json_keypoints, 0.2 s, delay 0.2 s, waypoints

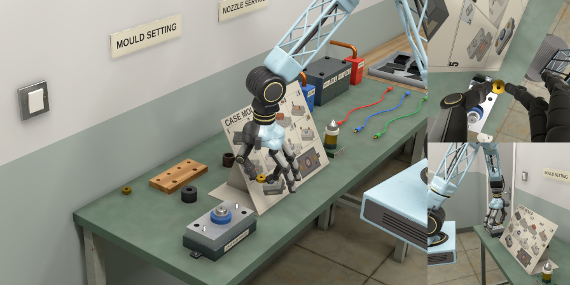R 467 291 145, 4 -7 -100, -87 -49 0, 23, tips 0 -25 176, 30 95 176, 0 21 178, -30 95 176. Base. Camera -574 1440 1023, 66 -61 -45, -67 -74 2
{"arm": {"points": [461.6, 298.9, 265.1, 485.2, 301.3, 145.5, 448.1, 280.3, 145.4], "thumb": [0.0, -24.6, 175.5], "index": [30.3, 95.0, 175.9], "middle": [0.0, 21.4, 177.6], "ring": [-30.3, 94.9, 176.0]}, "base": [0.0, 0.0, 0.000]}

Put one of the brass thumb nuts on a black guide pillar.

{"arm": {"points": [474.0, 353.0, 266.1, 482.1, 364.0, 146.0, 467.2, 339.3, 146.2], "thumb": [0.0, -15.4, 172.7], "index": [30.3, 94.8, 175.9], "middle": [0.0, 7.8, 172.8], "ring": [-30.3, 95.7, 175.8]}, "base": [-0.8, 0.0, 0.000]}
